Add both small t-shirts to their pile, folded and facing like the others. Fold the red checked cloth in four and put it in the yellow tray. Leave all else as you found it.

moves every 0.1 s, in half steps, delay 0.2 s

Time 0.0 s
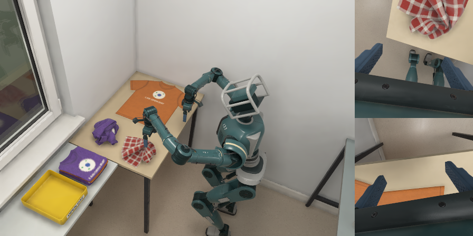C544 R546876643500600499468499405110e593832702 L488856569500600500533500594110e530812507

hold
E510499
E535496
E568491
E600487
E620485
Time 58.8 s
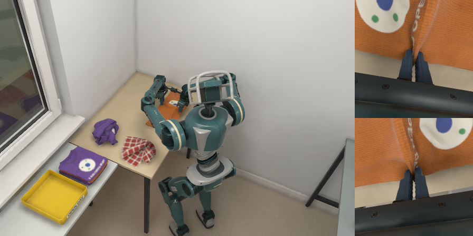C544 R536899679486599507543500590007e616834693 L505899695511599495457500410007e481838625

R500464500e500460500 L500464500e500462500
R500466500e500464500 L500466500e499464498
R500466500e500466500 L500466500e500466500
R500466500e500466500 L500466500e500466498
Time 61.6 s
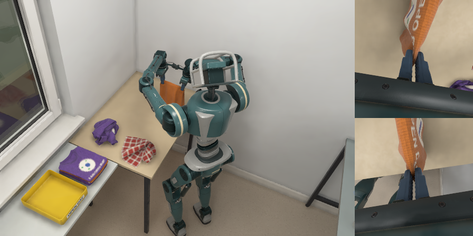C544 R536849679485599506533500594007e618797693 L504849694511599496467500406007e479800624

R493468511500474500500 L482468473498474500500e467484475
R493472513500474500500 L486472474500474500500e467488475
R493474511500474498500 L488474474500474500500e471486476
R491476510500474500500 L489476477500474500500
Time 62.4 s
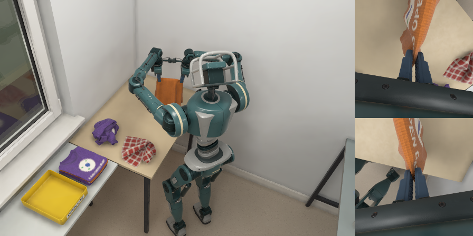C544 R533836684484599499494500600007e616793692 L497837683512599500505500400007e465792613

R487484509500474500500 L491484477500474500500
R489486510500474500500 L493486478500474500500
R488488507500474500500 L495488478500474500500
R486488507500474500500 L495488480498474500500
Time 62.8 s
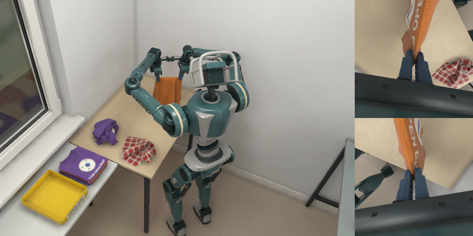C544 R530833686485599496477500597007e613792692 L496833679512599503522500403007e460790608

R486488507500474500500 L495488478498474500500
R485490509502474500500 L497490479500474500500
R485490509502474500500 L498490477500474500500
R483492508500474500500 L500492477500474500500e487486478
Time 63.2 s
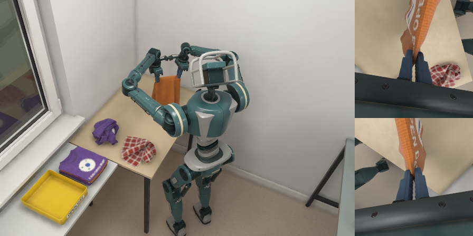C544 R527830687486599493456500590007e610792692 L494830674511599505543500410007e457789604

R484492506500476500500 L499492479500476500500
R491496504500486500500 L501496488498484500500
L501498496
hold
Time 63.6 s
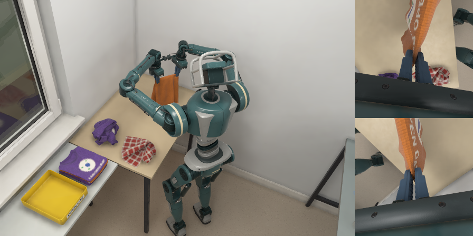C544 R524828689487599491441500581007e605791692 L494829669510599507559500419007e454787600

hold
hold
hold
hold
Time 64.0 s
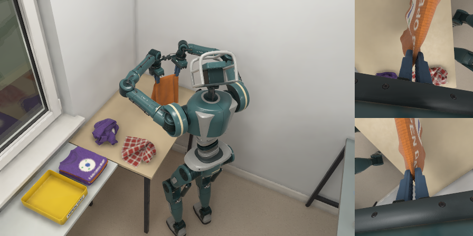C544 R524828689487599491440500580007e605791692 L494829669510599507560499420007e454787599

hold
hold
hold
hold
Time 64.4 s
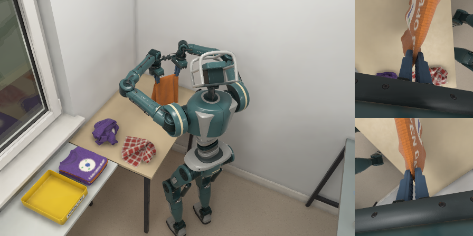C544 R524828689487599491441500580007e605791692 L494829669510599507560499420007e454787599

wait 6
B500501501
B499502502
B498504502
B498505503
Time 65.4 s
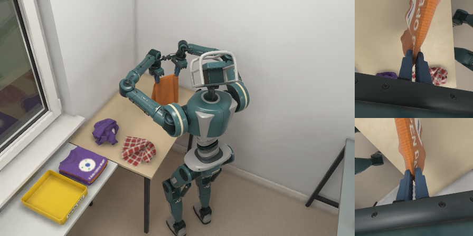C544 R524828689487599491440500580007e605791692 L494829669510599507560499420007e454787599

B497507505
B497508506
B497509506
B496509506
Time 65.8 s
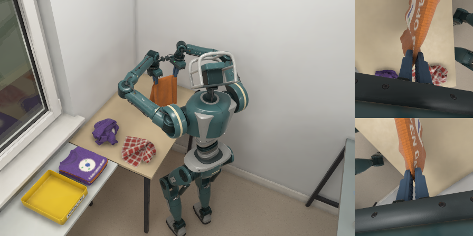C544 R521828686487599491439500580007e602791690 L491829666510599507561499421007e452787596

B496509506
B496509506
B497509506
B497508506
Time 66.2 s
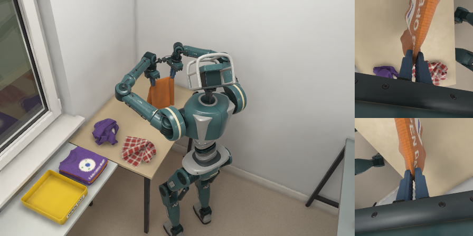C544 R516828681487599490438500578007e597791687 L487829661510599507562499422007e449787591

B497507505
B497506504
L500500500 B498504503
B499502502
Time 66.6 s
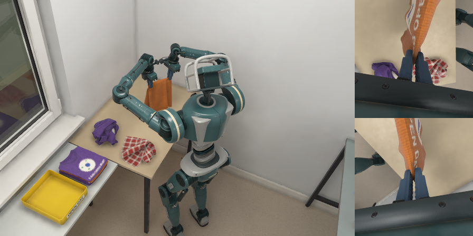C544 R512828678487599490437500577007e593791685 L484829656510599507563499423007e447787585

hold
hold
hold
hold
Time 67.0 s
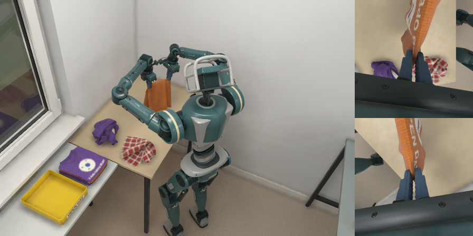C544 R511828677487599490436500577007e592791684 L483829655510599507564499423007e446787583

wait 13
B499500501
B492504506
B478511515
B464517524
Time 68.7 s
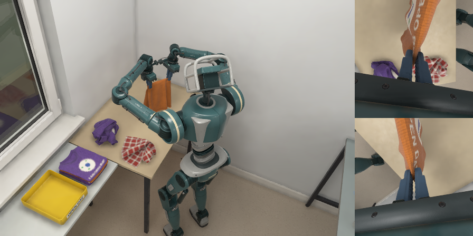C544 R511828677487599490436500577007e592791684 L483829655510599507564499423007e446787583

B455521531
B452522533
B456520531
B466516524
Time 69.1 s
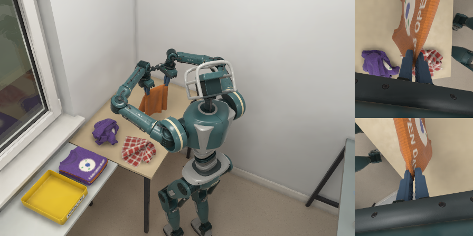C544 R506828658488599489431500573007e586791670 L479829635509599508569499427007e448787561

B481509514
B494504505
B500504502
B499509504
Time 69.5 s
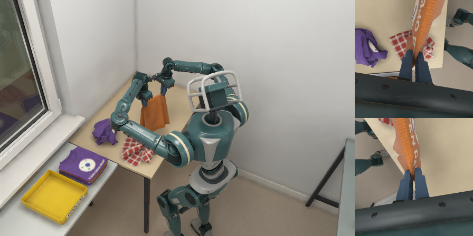C544 R503828636489599489426499568006e582791655 L478828611508599509574500433007e451787536

B496515507
B494520510
B492525513
B491529515
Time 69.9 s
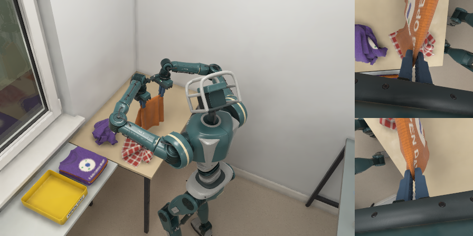C544 R500829635489599488426500567006e578791652 L475829609508599508575499433007e449787531

B490532516
B489534517
B488536518
B489536518
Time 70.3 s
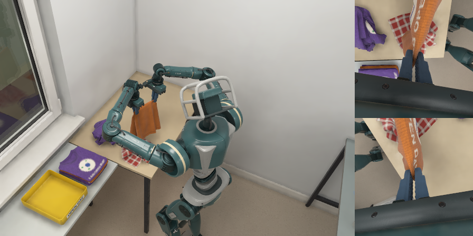C544 R489828619490599488423500563006e567791642 L465829593508599509578499437007e443787515

B489536518
B489534518
B490532517
B491530515
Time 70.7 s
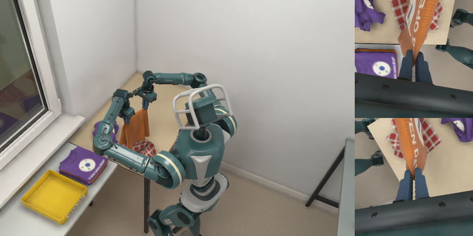C544 R476828600490599487419500559006e553791627 L454829572508599509581499441007e436787494

B492527513
B493522511
B495517509
B497512506
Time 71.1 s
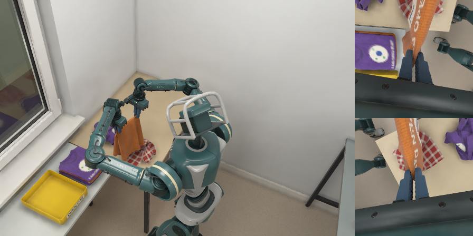C544 R466828584491599487417500555006e541791614 L445829555507599510584499445007e431787476

B498506503
B500503501
B501506501
B502512502
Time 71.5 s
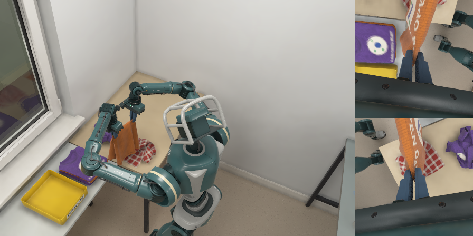C544 R462828576491599487416500554006e537791608 L442829547507599510585499447007e429787468

B503520503
B504526504
B504530505
B504532505
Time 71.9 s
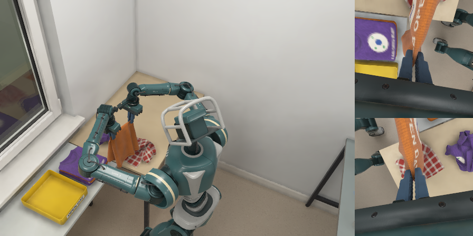C544 R459828573491599487415500553006e533791605 L438829544507599510585499447007e426787464

B505533505
B505533505
B505531505
B504528505
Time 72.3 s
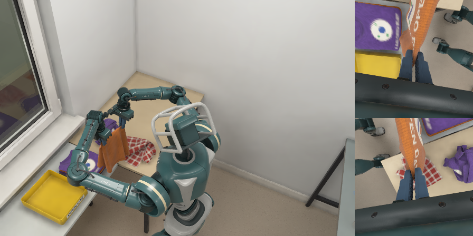C544 R447828562491599487414500552006e521791595 L428829532507599510586499448007e417787453

B503522504
B502516502
B502509501
B502504500
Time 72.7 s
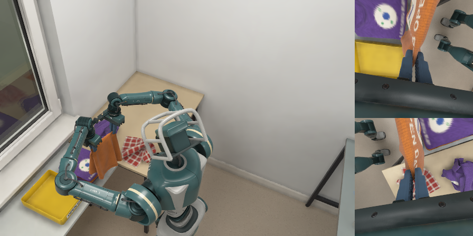C544 R437828551492599487414500551006e511791586 L418829522507599510586499450007e408787442

B508507500
B517515500
B525523501
B530528501
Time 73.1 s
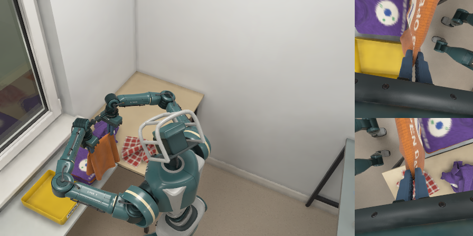C544 R435828550491599486414499551006e507791584 L415828520506599510586500450007e405787440

B532529500
B529526500
B523520500
B514512500
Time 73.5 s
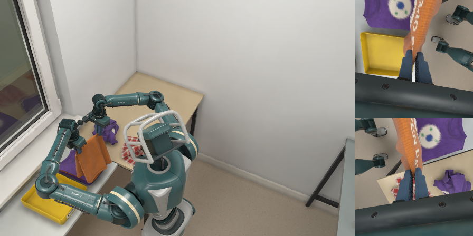C544 R417828548492599486414500550006e491791582 L398829518506599510587499450007e389787438

hold
hold
hold
hold
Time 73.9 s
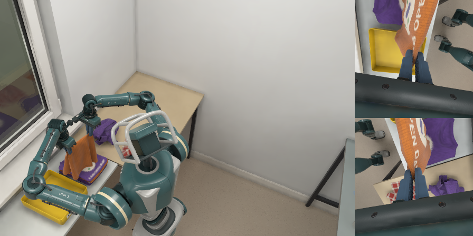C544 R408829547492599486414500550006e482791581 L389829517507599510587499450007e380787437

hold
hold
hold
hold
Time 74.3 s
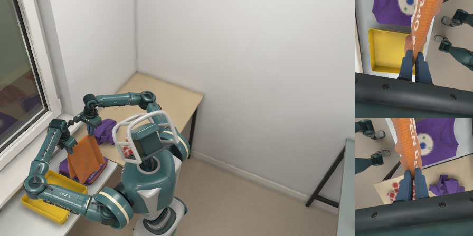C544 R409828547492599486414500550006e482791581 L390829517507599510587499450007e380787437

hold
hold
hold
hold
